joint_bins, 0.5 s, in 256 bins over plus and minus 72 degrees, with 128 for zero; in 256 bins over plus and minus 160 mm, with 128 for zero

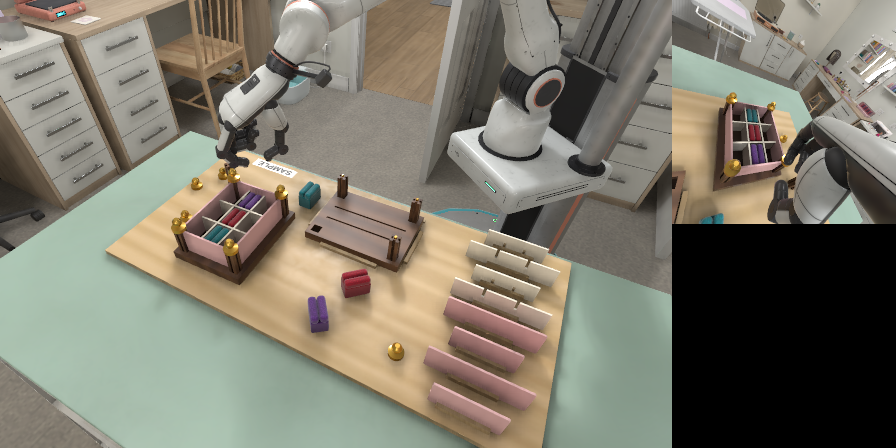R joints 1 23 88 -4 37 -19, 762 21 119, -1 0 -100, 100 7 -1, 15, tips 24 41 154, 24 93 157, 9 62 105, -14 57 94, -30 55 85. Torso joints 393. Camera 853 740 632, -25 -67 -70, -94 35 1

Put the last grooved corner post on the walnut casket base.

142 149 101 152 147 72 28 128 128 128 128 128 128 128 128 128 128 128 128 128 128 128 128
